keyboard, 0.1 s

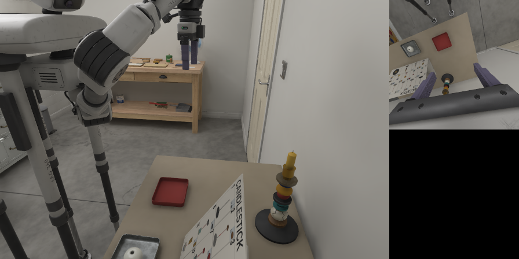R -14 133 761, 0 100 0, 25 0 97, 90. Base. Camera 617, 0 44 90, 100 0 0

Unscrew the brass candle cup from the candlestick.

> d13 f8 s11 e4 x26
